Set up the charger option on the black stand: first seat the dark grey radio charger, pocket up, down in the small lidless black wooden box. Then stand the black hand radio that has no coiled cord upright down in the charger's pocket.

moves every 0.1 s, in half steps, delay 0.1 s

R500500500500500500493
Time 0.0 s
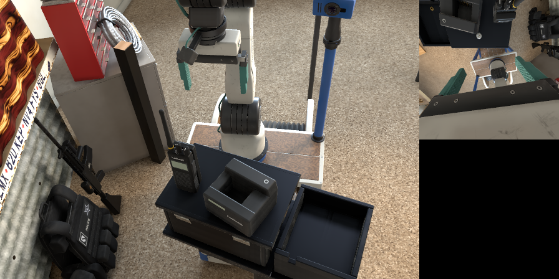C548 R486639407500600500402500521110

R503502494500498500500
R507508487500494500473
R514518472500482500500
R521526457500470500461
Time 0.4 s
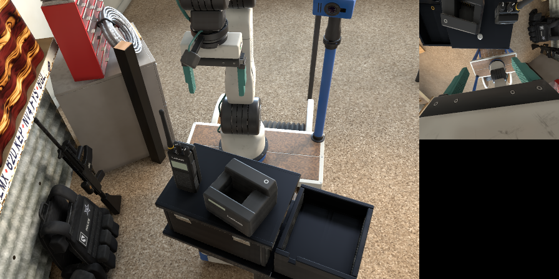C548 R487640405500600500402500518084

R527536444500456500500
R532542439500442500500
R533548437500434498500
R530548441500432498500
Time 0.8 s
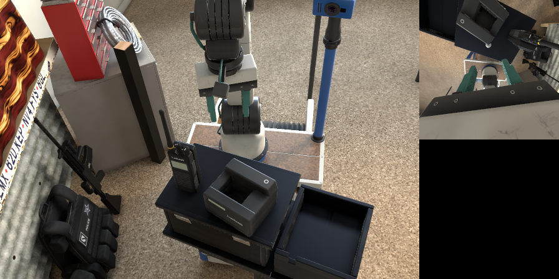C548 R493648393500600500402500480056

R527554444500432500500
R526564448500434500500
R522568458500442498500
R516566470498454498500
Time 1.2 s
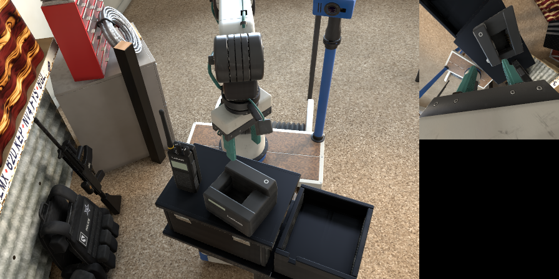C548 R499662380500600501424501435056

R509554485498472500500
R503538494500488500500
R500522500
hold
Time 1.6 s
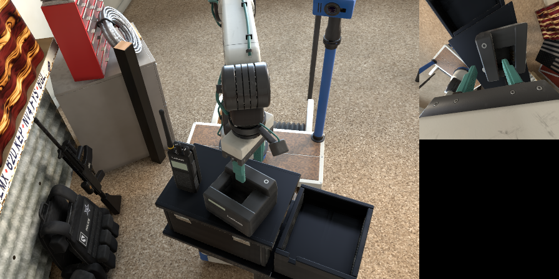C548 R501672377500600501438501422056

hold
hold
R500508500
R500520500
R500530500
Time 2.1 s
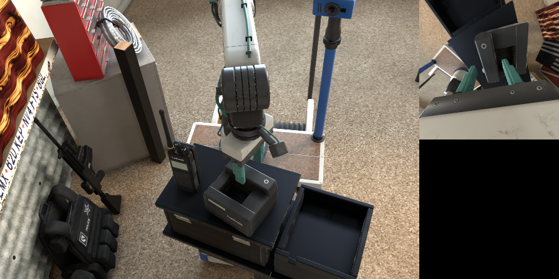C548 R501673378500600501438501422056

R500534500
R500530500
R500522500
R500512500
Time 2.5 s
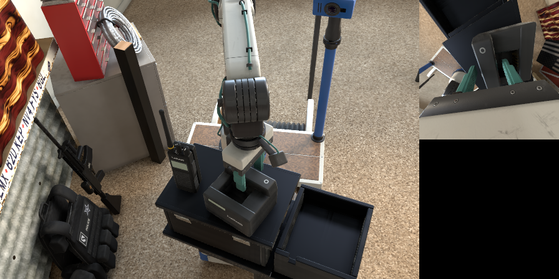C548 R501680378500600501438501422056

hold
hold
R500500500500500502460
R500500500500500502460
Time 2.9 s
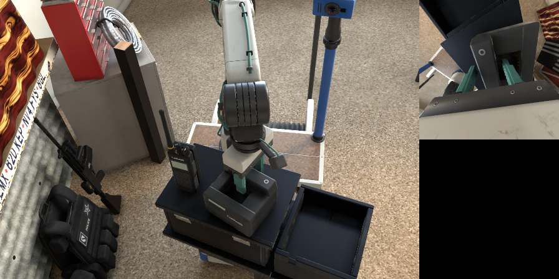C548 R501682377500600501438501422056

R500500500500500500460
hold
R500498500500500500461
hold
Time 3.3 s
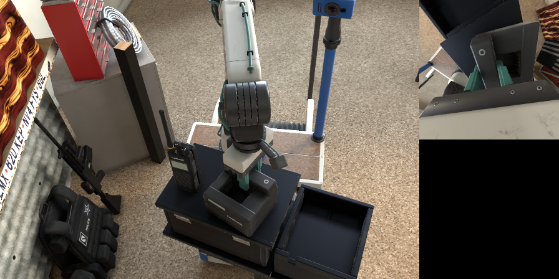C548 R501682377500600501437501422034

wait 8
R500486500
R502472500500504500500
R507454497498514500500
R516438491498528500500
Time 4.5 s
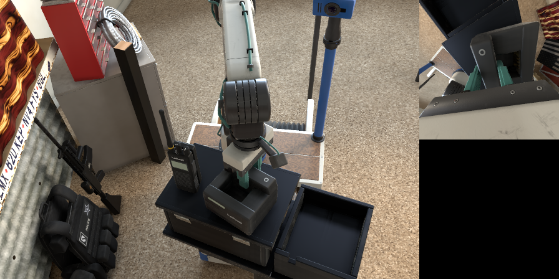C548 R501679377500600501437501423034

R532430484500546500500
R545434476500558500500
R552444473498564502500
R554454472498566500500
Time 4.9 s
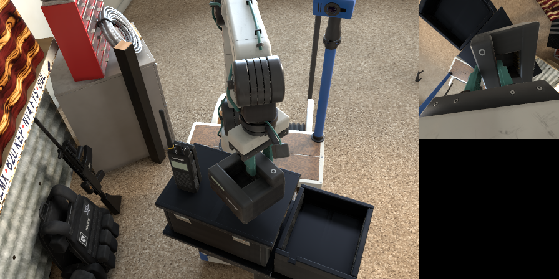C548 R508665374500600501415501447034

R555464470498568500500
R553474468500568500500
R553482469500566500500
R549488469498566500500
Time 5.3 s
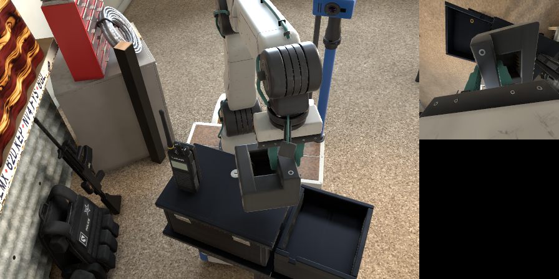C548 R520657368500600501400500497034

R545492470498568500500
R541498469500568500500
R540506471500566502500
R536510474500566502500
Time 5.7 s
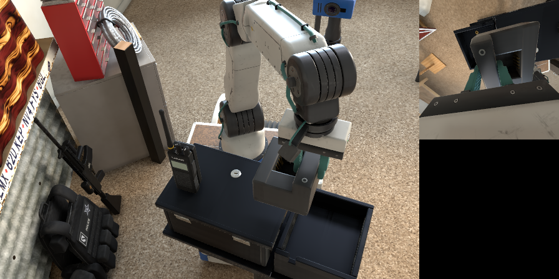C548 R530656361501600500412501547034

R533514478500568500500
R529520479500568500500
R526528483500568500500
R521534486500566500500
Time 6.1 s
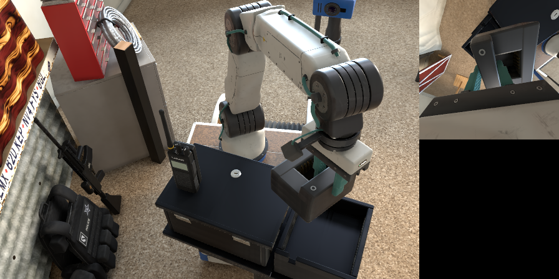C548 R538660355501600500447501585034

R516538491502566500500
R511546494502568500500
R505556497502568500500
R495562503502564500500
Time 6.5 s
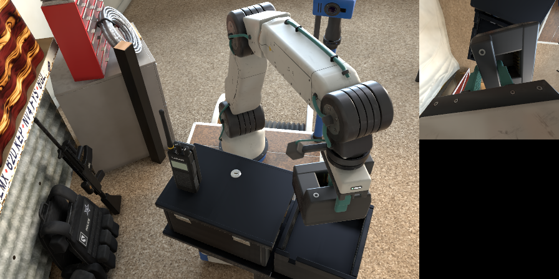C548 R542670353501600500497500600034

R489562506502554500500
R486554508500542500500
R489542506502526500500
R493524505502512500500
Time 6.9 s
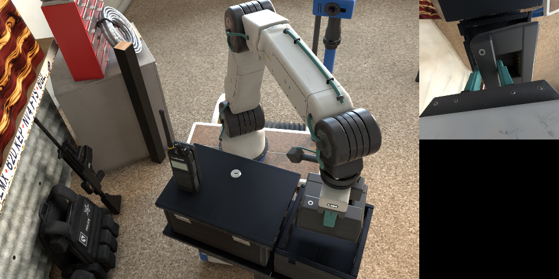C548 R540684353501600499538500593034

R498510502
R500500502
hold
hold
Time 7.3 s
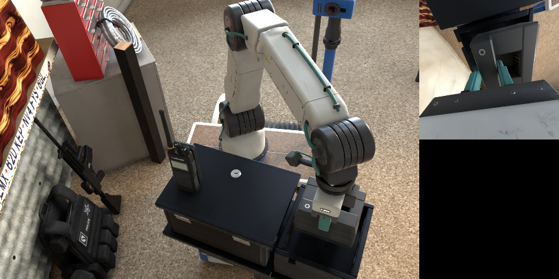C548 R539688354501600500543500590034

R502506500
R502516500
R502532500
R502544500
R502548502
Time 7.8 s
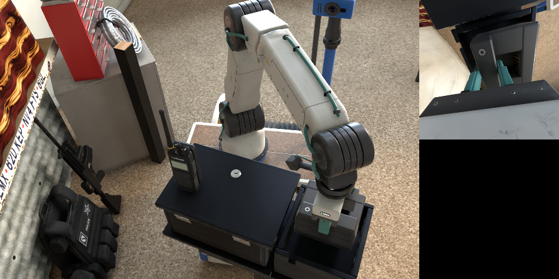C548 R539692354501600500543500590034

R500544502
R500534500
R500524500
R500516502
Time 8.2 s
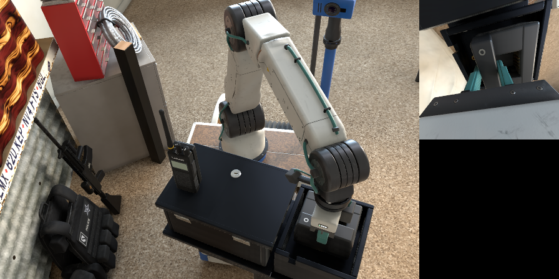C548 R539702354501600500543500590034

R500514502500500500518
hold
hold
hold
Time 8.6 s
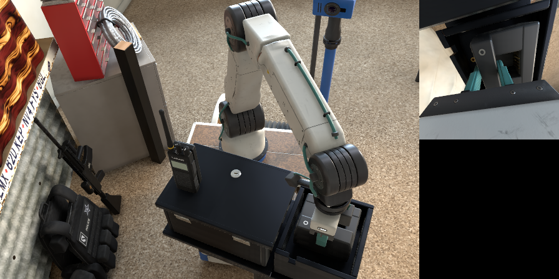C548 R539705354501600500543500590034

hold
R500500500
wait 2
R500488500
R500474500
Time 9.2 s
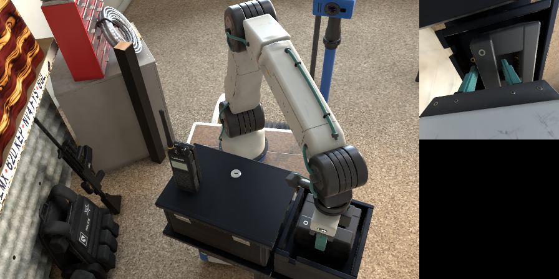C548 R539705354501600500543500590052

R500454500
R496438501502498500516
R483426513503488505500
R470424527504476511530
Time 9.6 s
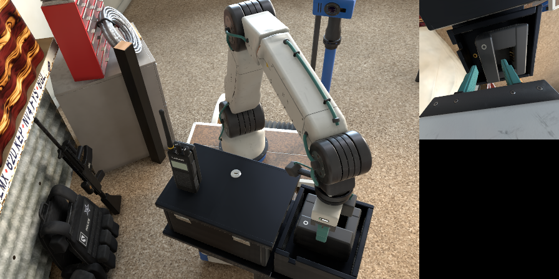C548 R539694354500600501541499591052

R453420542505466515500
R441420552506458520500
R433422562504450523500
R431428564501444527500
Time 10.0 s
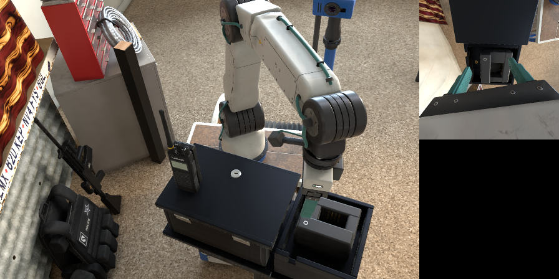C548 R528676364487599502514500599082

R428432566499442528500
R427436563497440528500
R425440563494438529500
R425442561490438529500
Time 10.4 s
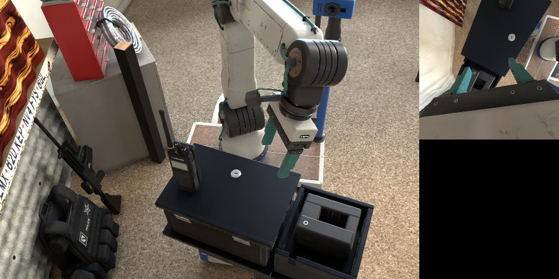C548 R511661378469594489469501595082

R423446562487440526500
R419452562483442523500
R416460557482444521500
R412468552482446519500
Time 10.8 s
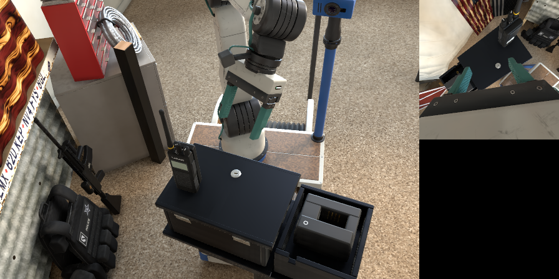C548 R494650391463585463430501571082

R417484541483456513500
R421498530486464509500
R429514511488472508500
R440524494489480504500
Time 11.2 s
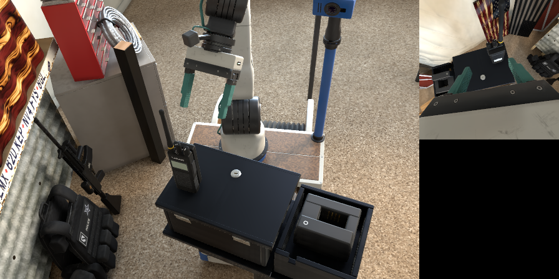C548 R476648400471576442411500545082

R458528484493488503500
R479522484
R492514486
R499506496500500500500
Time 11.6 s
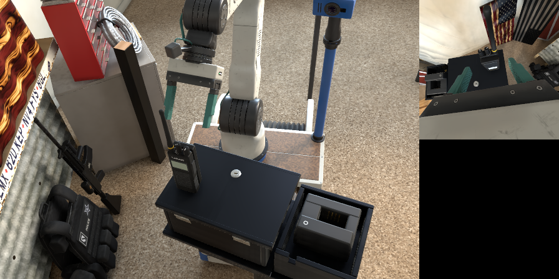C548 R468653396474573437408500538082

hold
R500500500
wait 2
R497506493
R495516485
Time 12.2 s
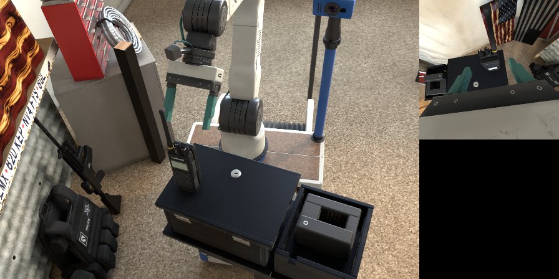C548 R468653396474573437407500538082

R491530474
R486538467498500500500
R486536467
R489530473
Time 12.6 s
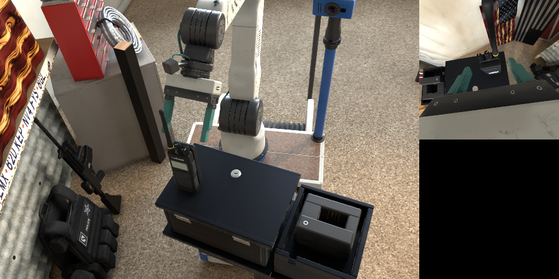C548 R466659391474573437407500538082

R492524478
R494516487
R497508493
R498502498
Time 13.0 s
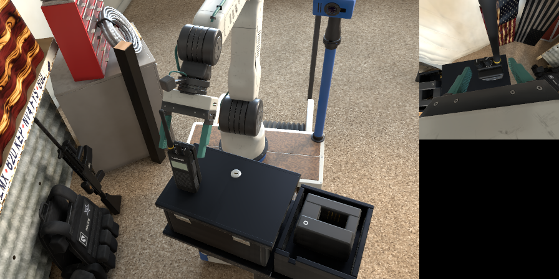C548 R464665386474573437407500538082

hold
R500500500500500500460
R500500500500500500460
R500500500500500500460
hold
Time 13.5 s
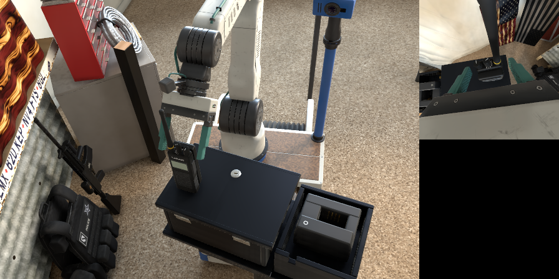C548 R464665386474573437407500538077

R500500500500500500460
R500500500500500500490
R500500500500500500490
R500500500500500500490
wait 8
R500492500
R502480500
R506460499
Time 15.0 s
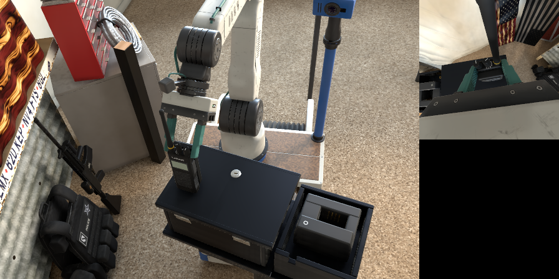C548 R464665386474573437407501538054

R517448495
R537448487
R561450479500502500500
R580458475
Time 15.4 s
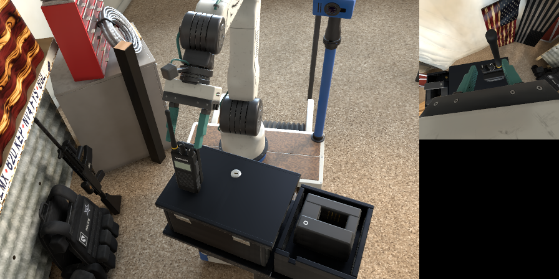C548 R468655384474573437408500538056

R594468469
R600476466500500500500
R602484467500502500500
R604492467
